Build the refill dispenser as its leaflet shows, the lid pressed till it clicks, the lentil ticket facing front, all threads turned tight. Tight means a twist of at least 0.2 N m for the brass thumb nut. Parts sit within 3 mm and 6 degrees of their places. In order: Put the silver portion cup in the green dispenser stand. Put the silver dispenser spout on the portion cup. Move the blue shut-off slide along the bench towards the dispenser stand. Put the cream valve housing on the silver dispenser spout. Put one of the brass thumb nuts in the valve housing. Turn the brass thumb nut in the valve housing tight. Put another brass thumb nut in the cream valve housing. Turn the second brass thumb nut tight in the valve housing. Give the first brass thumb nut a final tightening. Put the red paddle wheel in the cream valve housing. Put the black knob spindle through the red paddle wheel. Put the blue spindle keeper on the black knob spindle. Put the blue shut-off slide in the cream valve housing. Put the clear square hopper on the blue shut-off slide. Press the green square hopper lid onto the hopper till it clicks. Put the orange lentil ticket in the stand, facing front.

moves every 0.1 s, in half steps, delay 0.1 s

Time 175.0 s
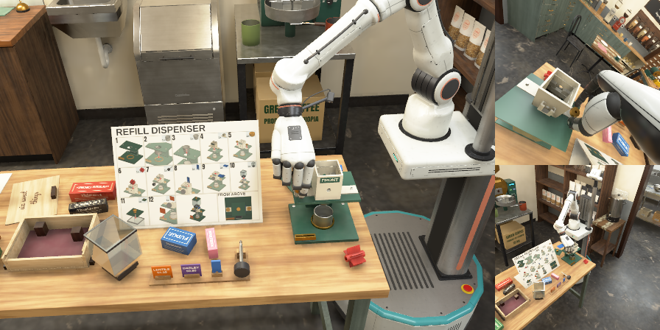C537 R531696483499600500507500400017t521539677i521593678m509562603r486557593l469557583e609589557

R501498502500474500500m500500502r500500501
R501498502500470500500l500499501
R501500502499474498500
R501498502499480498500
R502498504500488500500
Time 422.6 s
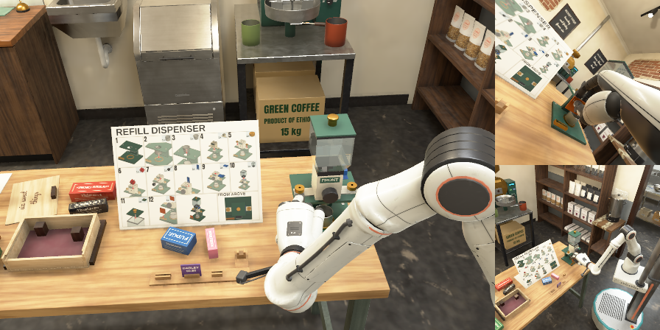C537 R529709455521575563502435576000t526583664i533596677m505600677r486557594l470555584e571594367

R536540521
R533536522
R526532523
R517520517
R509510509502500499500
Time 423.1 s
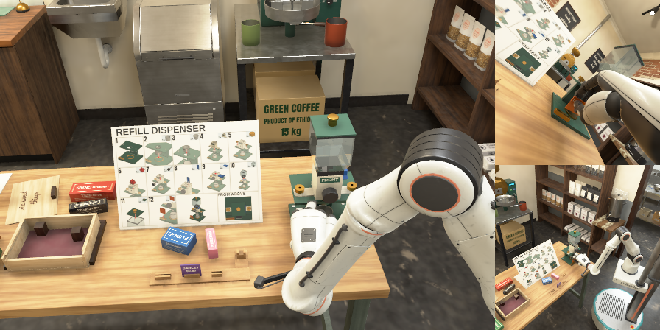C537 R536718461522574564501435576000t526583664i533596677m505600677r486557594l470555584e567598373

hold
hold
hold
R502498499
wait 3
R500500500500498500500
R497504499501496497500
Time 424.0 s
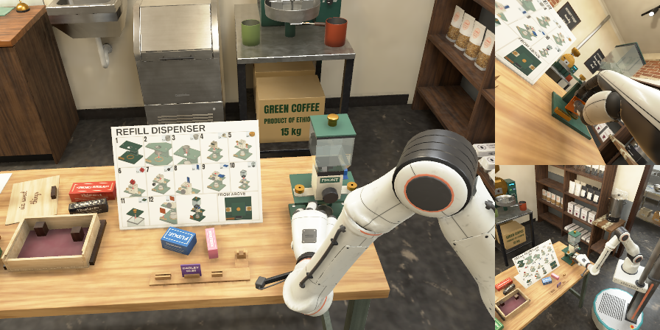C537 R537719462522573564501434575000t526583664i533596677m505600677r486557594l470555584e566600374

R496508497502496495500
R495508498503496496500
R496508497501496497500
R497508499500496496500
R497506499
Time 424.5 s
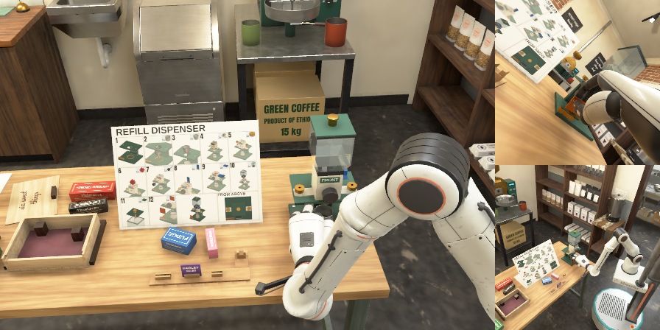C537 R535721461522572566495433574000t526583664i533596677m505600677r486557594l470555584e564602375

R500504500
R503502501
R502502504
R502502504500498500500
R502498499500500500500
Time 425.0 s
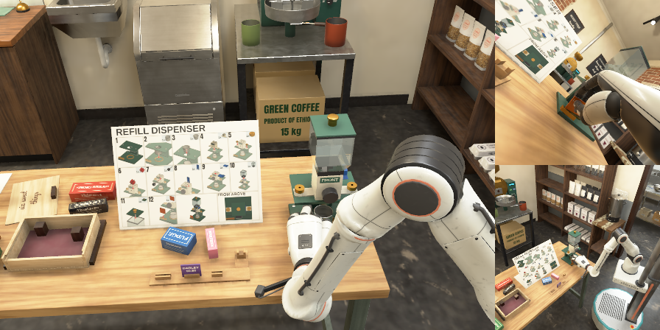C537 R534723462523572566494433574000t526583664i533596677m505600677r486557594l470555584e563603376

R503496496
hold
hold
hold
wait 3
R503500501500498500500
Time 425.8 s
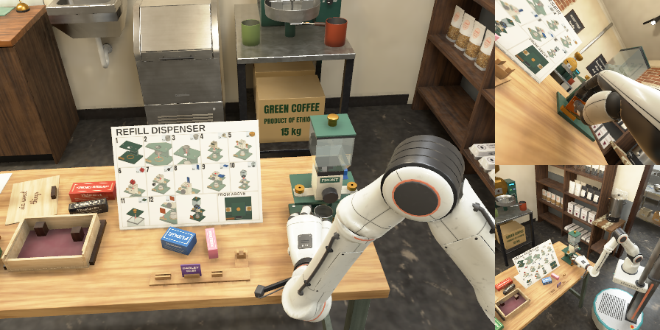C537 R534722462523571566494433574000t526583664i533596677m505600677r486557594l470555584e563603375

hold
R503502501
hold
hold
hold
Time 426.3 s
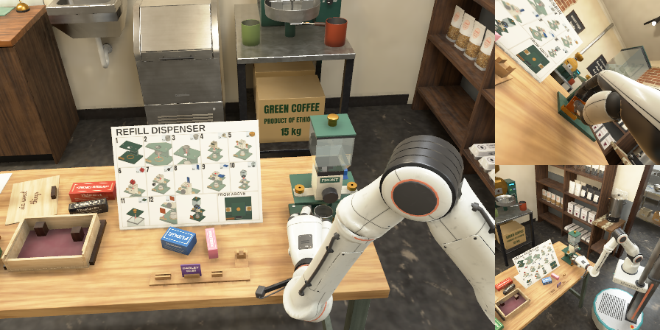C537 R534723462522572566493433574000t526583664i533596677m505600677r486557594l470555584e563603376

hold
R500500500503502501500
R499502498502502504500
R499504498500500509500
R500502500499498512500
R504500500498498514500
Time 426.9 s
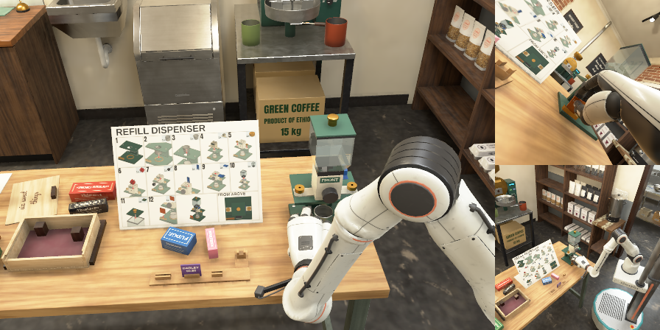C537 R534724462519572567497433574000t526583664i533596677m505601677r486557594l470555584e563603376

R506500499497498517500
R509502500496500520500
R509502500494500516500
R507502501493500508500t501502499m500502501
R503504501492500502500t501503499m501503502
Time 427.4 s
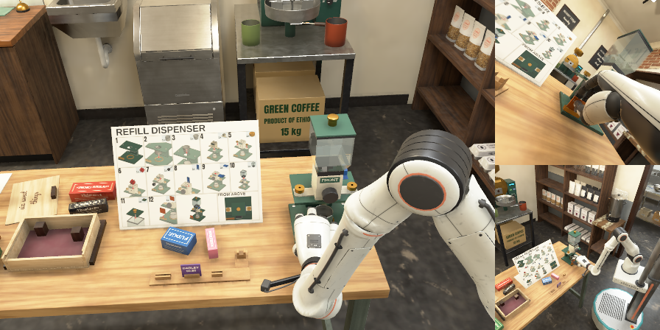C537 R534725462508577563505436577000t526583664i533596677m505602677r486557594l470555584e566601377

R503506501m501503502
R502498499500500500500m501501501
R502496499500500500500t502505499m500499499
Rm499498499
hold
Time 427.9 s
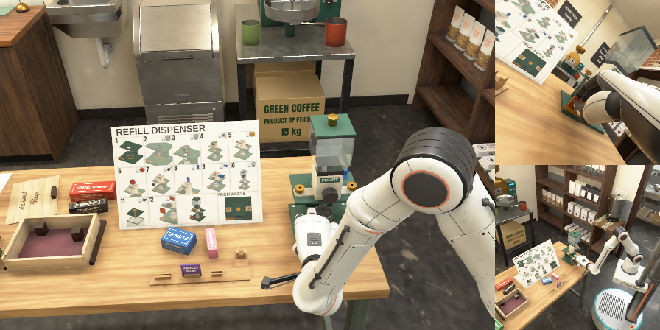C537 R534726462508578562505438578000t526583665i534596677m506603678r486557594l470555584e567600377

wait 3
R502498499
R502500499498500501500
R502502499
R502502499498500501500
R502504499498502501500
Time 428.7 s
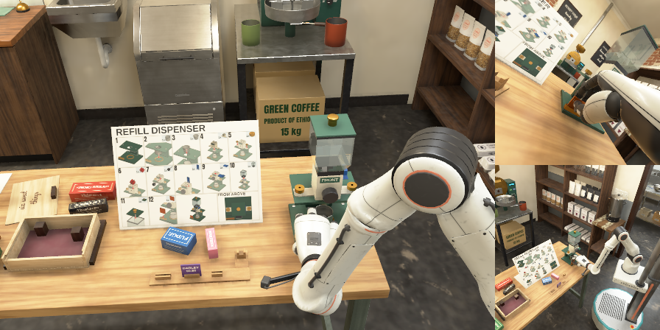C537 R534726462508579561506439579000t526584665i534597677m505603678r486557594l470555584e567600377

hold
R502498499500500500500
Rt502502496m500498499
Rt502502495m501497499
Rt502502495m501496498
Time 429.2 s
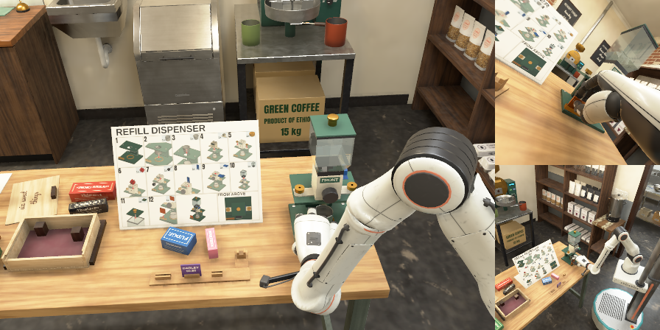C537 R534726462508579560507439579000t526583665i534597677m505603678r486557594l470555584e567600376

Rt502505495
Rt503508496m500498499
Rt501500501i500503500m500506499
R503498496499498498500t500495504i500508499m500509499
Rt499490506m500509499
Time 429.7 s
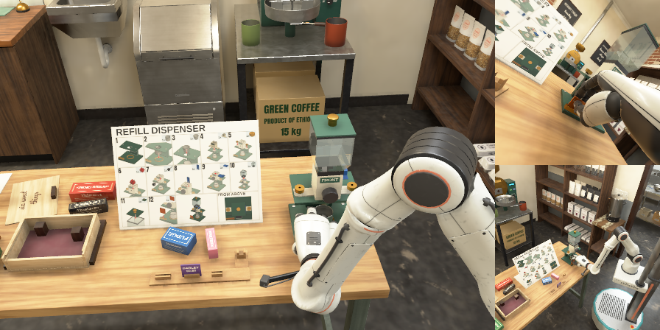C537 R534726462508579560506439579001t527581664i533599676m506607676r486557594l470555584e567600377

Rt498488506i500507499m500505500
Rt498496502i499508501m500499501
Rt499500501i498505502m500497502
Ri498501502
Ri498499501
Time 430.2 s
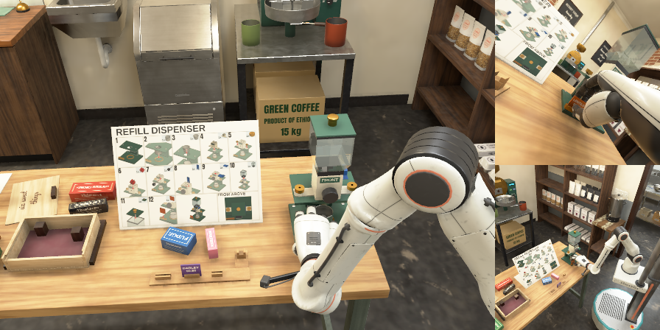C537 R534726462508579560506439579015t525572669i532609677m506609678r486557594l470555584e567600376

Rt500500501
hold
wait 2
R503482496
R503466492
R503458483
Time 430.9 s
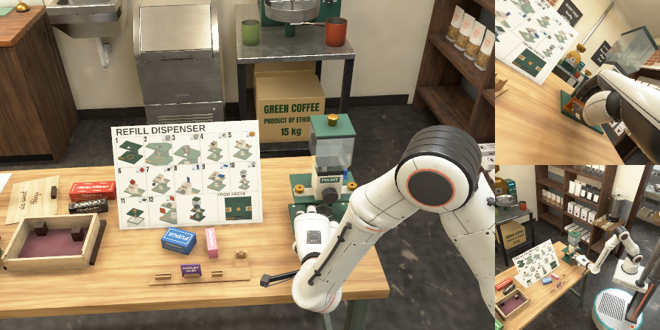C537 R534724462508579560506439579015t524572670i530608678m506608678r486557594l470555584e568599376

R504460471
R504460452
R505462436
R507464426
R508466428
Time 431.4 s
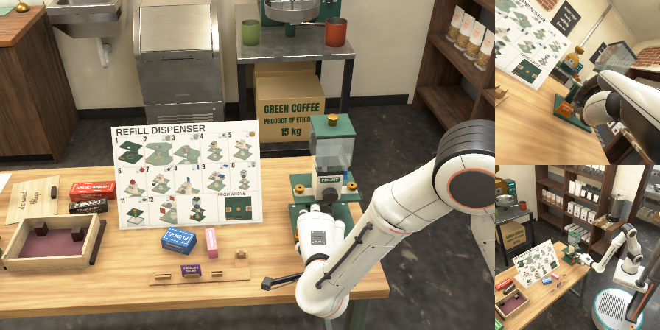C537 R535713450508579560506439579015t524572670i530608678m506608678r486558594l470555584e576591367

R506472438
R505478454
R504486471
R504492485
hold
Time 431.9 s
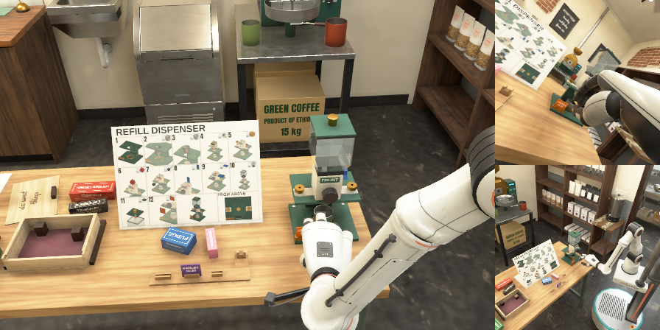C537 R536707436508579560506439579015t524572670i530608678m506608678r486558594l470555584e583586357

R502498499
R502500499
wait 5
R503498501
hold
R503500501
R503500501
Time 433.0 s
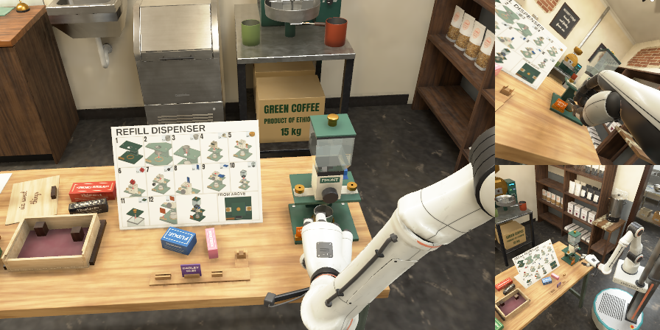C537 R536707436508580560506440579015t524572670i530608678m506608678r486558594l470555584e583586357

hold
hold
hold
hold
hold
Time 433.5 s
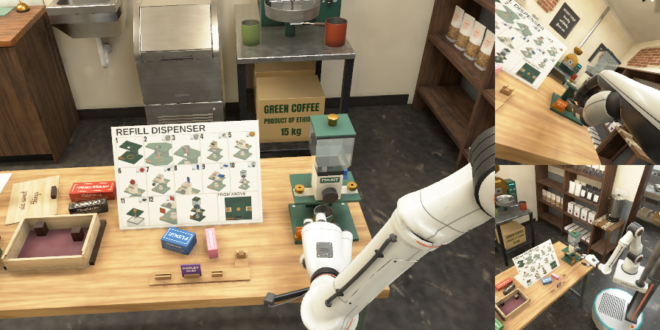C537 R536707436508580560506440579015t524572670i530608678m506608678r486558594l470555584e583586357

hold
hold
hold
hold
hold
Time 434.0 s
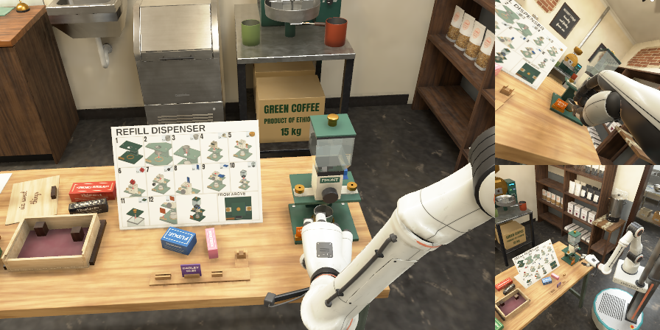C537 R536707436508580560506440579015t524572670i530608678m506608678r486558594l470555584e583586357

done
